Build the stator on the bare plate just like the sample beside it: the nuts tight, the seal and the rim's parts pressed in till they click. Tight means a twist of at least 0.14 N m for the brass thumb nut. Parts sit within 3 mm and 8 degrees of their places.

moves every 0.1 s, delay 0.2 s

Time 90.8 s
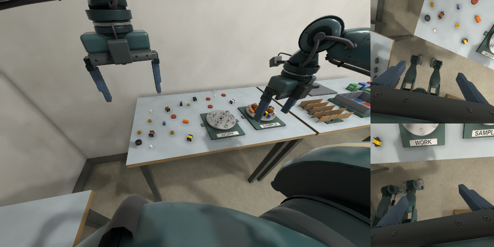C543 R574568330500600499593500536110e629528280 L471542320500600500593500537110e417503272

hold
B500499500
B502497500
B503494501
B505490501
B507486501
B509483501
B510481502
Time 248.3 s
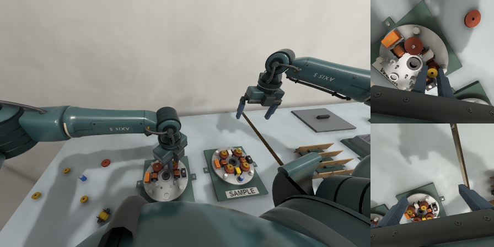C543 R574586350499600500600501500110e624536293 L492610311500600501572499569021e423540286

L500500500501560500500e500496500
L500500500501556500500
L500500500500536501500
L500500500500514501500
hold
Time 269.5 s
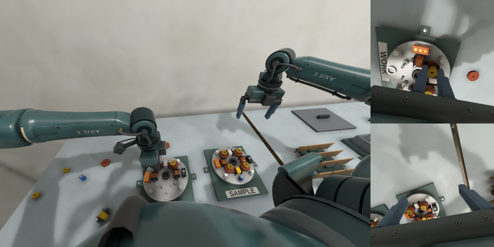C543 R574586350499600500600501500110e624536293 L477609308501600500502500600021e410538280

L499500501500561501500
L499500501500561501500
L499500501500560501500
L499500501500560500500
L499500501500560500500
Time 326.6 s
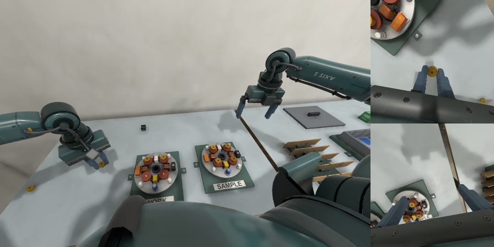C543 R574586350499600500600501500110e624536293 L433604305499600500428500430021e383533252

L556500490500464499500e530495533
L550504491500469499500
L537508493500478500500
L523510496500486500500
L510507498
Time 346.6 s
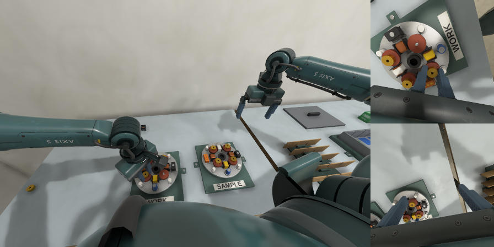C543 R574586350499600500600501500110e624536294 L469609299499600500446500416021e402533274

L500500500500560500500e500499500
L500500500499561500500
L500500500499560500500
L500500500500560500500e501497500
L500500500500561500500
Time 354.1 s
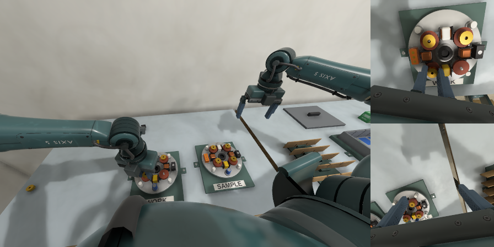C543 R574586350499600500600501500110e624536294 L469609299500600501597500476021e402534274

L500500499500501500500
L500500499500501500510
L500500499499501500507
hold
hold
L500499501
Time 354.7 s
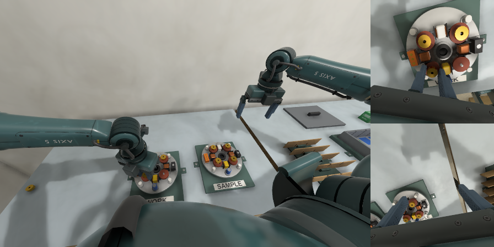C543 R574585350499600500600501500110e624536293 L469609299499600501596501471026e402532274

L500495501500499500500
L499490500501498500512
L492487500501495501500
L482488500500491501500
L467492498500484500500
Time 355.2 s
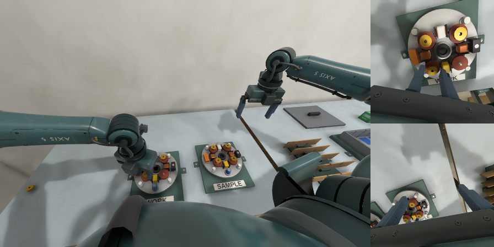C543 R574585350499600500600501500110e624536293 L469606299499600501596501473036e402531274

L453496497500476500500
L444500497500470500500
L440503497500466500500
L440505497500464500500e471502456
L439505497500462500500
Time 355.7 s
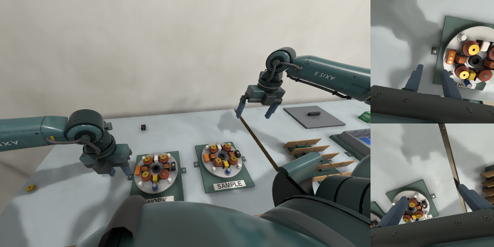C543 R574585350499600500600501500110e624536293 L446604297499600500599501513040e389530260

L439505497500460500500
L439505496500458501500
L440505497500458501500
L439505497500458501500e491503468
L439505497500459500500
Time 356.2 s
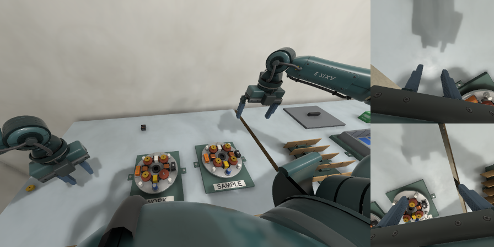C543 R574586350499600500600501500110e624536293 L414606295499600500564500577040e376533236

L440504497500461500500
L439505496500463501500
L440506497500466501500
L445508498500470501500
L450511498500473501500
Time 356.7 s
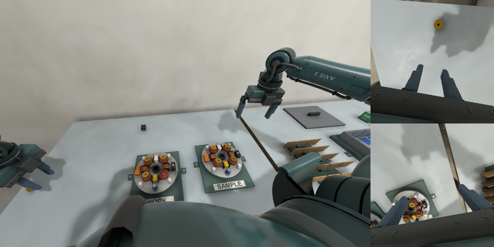C543 R574586350499600500600501500110e624536293 L381609293500600499496501600040e373536222

L464513498501481501500e500502502
L479513499501489501500
L491508500500495501500
hold
hold
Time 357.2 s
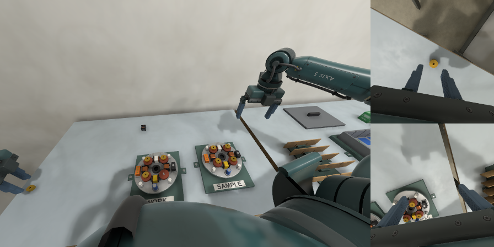C543 R574586350499600500600501500110e624536294 L362616292500600500460500592040e373538221

hold
hold
L499505501501500500500
L498510501501500499500
L499515501
L500516501500501500490
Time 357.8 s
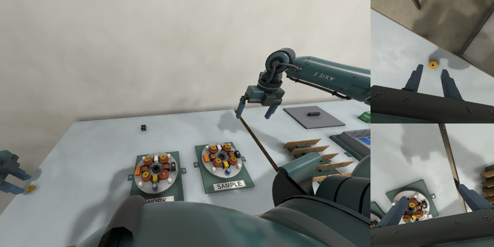C543 R574586350499600500600501500110e624536293 L361617292499600500460500591040e373539222

L500514500
L500511500
hold
L500502500
hold
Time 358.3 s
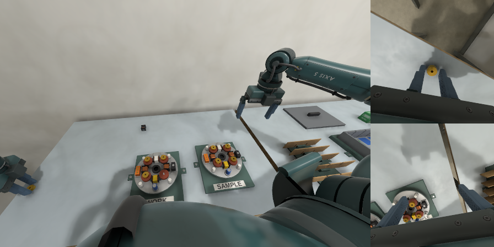C543 R574586350499600500600501500110e624536293 L361624292500600500460500592030e373541224

L500500500500500500487
hold
hold
hold
hold
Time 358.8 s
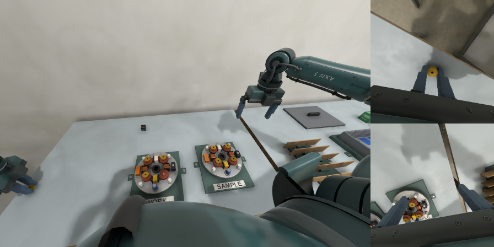C543 R574586350499600500600501500110e624536293 L361624292500600500460500592021e373541224

hold
L500496500
L500491500
L500483500
L502477500500498500500
L512472501500493500500
L525471501500487500500
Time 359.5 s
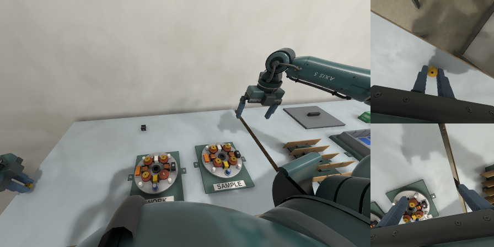C543 R574586350499600500600501500110e624536293 L361619292500600500460500592021e373540223

L541476502500480500500
L553483504500474499500e501491503
L559491504500469499500e502491510
L561495504500465500500
L560496504500462500500
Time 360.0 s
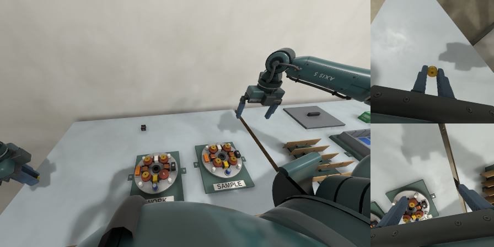C543 R574586350500600500600500500110e624536294 L380607294500600501432499573021e373536220

L560496504500460499500
L561497504500458499500
L560497504500457499500e510491533
L560497504500456499500e513489536
L560496503500456500500e518490541
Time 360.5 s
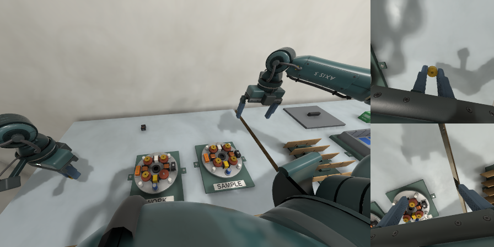C543 R574585350500600500600500500110e624536294 L413605296499600500401499510021e375532232

L560496504500457500500e522492543
L560497504500457499500e526493543
L560497504500458499500
L561496503500459500500
L560497503500462500500
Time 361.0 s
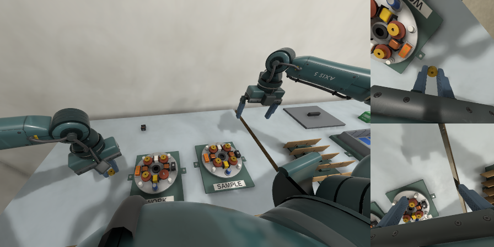C543 R574586350500600500600500500110e624536294 L442603298500600500418500442021e385527254

L560498504500465499500
L555501504500469499500
L549504503500473500500
L536508502501480500500e531501519
L522511502501488499500e522503512
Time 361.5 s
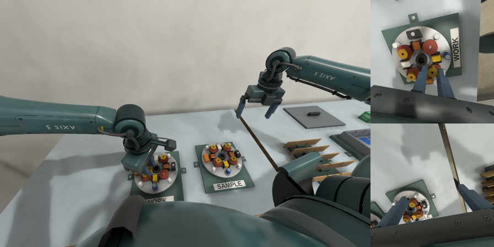C543 R574585350500600500600500500110e624536294 L476602301500600500476500403021e407526276

L509508501500494499500
hold
L500500500500500500500
hold
L499500500
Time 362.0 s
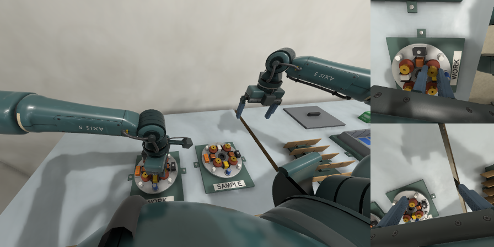C543 R574586350499600500600501500110e624536293 L485606301500600500492500400021e417527282

L499502500
L499504499501500501500
L499506499
L500506499
L500504500
hold
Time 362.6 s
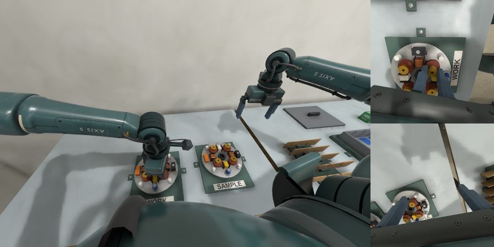C543 R574586350499600500600501500110e624536293 L484607301499600501492501400021e417528282

hold
L500502500
L500503500500504500500
L500503500500525500500
L500503500500547500500
L500503500499558500500
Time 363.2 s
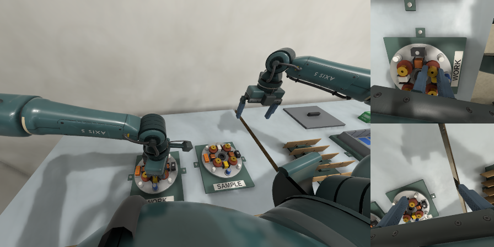C543 R574586350499600500600501500110e624536294 L484608301499600501490501401021e417528282

L500503500499560501500
L500503500500561501500
L500503500500561500500
L500503500499561500500e499502500
L500503500499561500500
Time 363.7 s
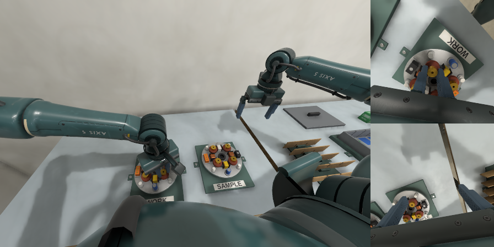C543 R574586350499600500600501500110e624536294 L484609301499600501412500453021e416530282

L500503500500561501500
L500503500500561500500
L499503500500561500500
L499503499500561501500e500501500
L499503500500560501500
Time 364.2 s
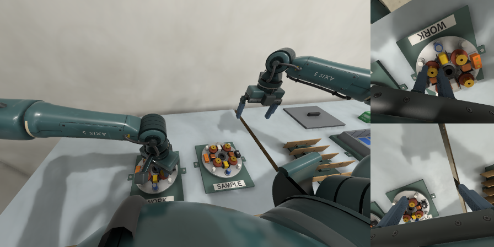C543 R574586350499600500600501500110e624536294 L484609301500600501419499559021e416531282

L499503500499560501500
L499503500499561501500
L499503500499561501500
L499503500500561500500e500501500
L499503500500561500500
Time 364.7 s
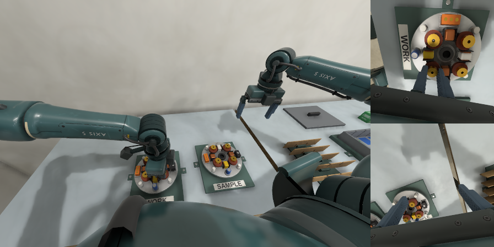C543 R574586350499600500600501500110e624536294 L484608301500600501516499599021e416532282

L499503500500560501500
L499503500500560501500
L499503500499561501500
L499503500499561501500
L499503500500561501500e500499500
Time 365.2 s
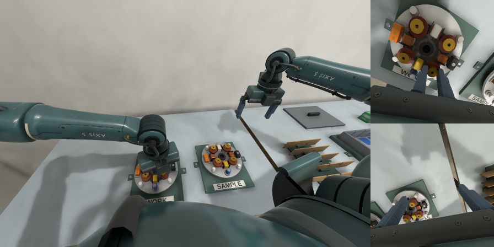C543 R574586350499600500600501500110e624536294 L484609301500600501596500530021e415533282

L499503501500561501500
L499503501500561501500
L500503501500557501500
L500503500500537501500
hold
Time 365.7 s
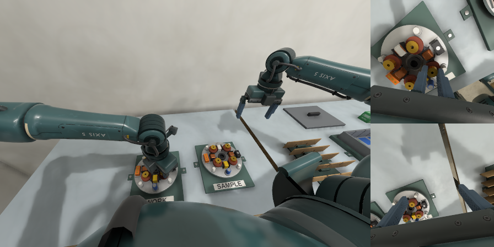C543 R574586350499600500600501500110e624536294 L484609301500600501569501427021e415533282

L500503500500503500500
hold
hold
L500501500500475500510
L500500500500450500508
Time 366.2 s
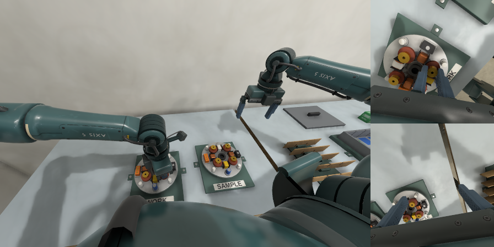C543 R574586350499600500600501500110e624536294 L484609301500600501542501409021e415534282

L500500500500440500500e500497500
L500500500500440499500
L500500501501440499500
L500500501501440500500
L500500500500440500500e501495500
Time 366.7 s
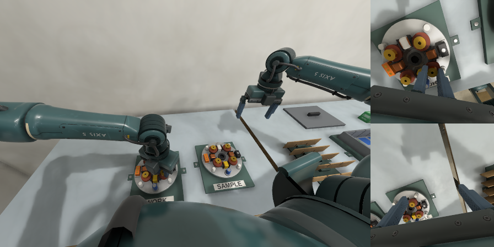C543 R574586350499600500600501500110e624536294 L484609301500600501594501467021e415533282

L500500500500439499500
L500500500500439499500
L500500500500440500500
L500500500500440500500
L500500500500439500500
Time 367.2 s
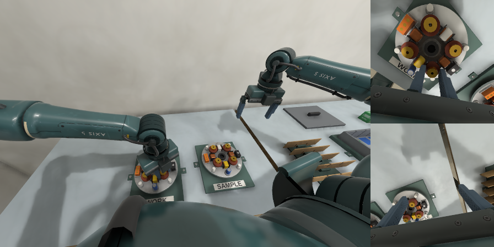C543 R574586350499600500600501500110e624536293 L484609301500600501571500570029e416532282

L500500500501440499500e501497500
L500500500501440500500
L500500499500440500500
L500500500500439500500e501496500
L500500500501439499500
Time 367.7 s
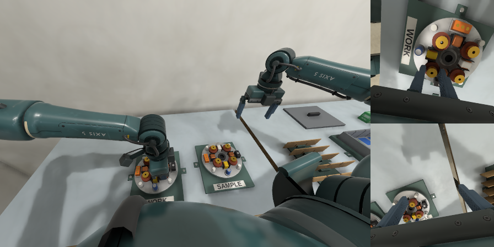C543 R574586350499600500600501500110e624536294 L484609301499600501470499595029e416531282

L500500500501439500500
L500500500500440500500
L500500500500440500500
L500500500500440499500e500494499
L500500500501440499500
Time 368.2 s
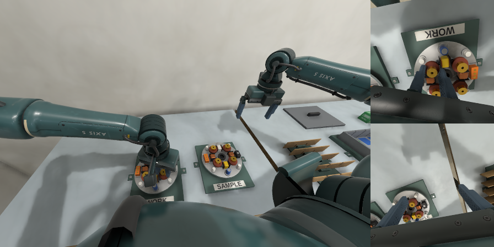C543 R574586350499600500600501500110e624536293 L484609301499600501401499514029e416530282

L500500500500440500500
L500500500500447500488
L500500500500489500500
L500500500500534500500
L500500499499556500500
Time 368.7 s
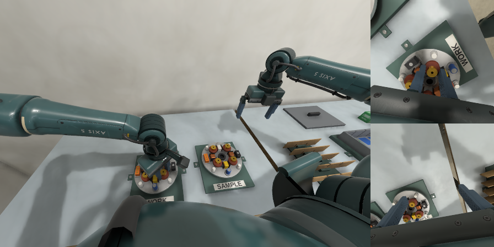C543 R574586350499600500600501500110e624536293 L484609301500600501441500420025e417528282

L500500499500560501500
L500500499500560501500
L500500499499561501500e499501500
L499500499499561501500
L499500499499560501500
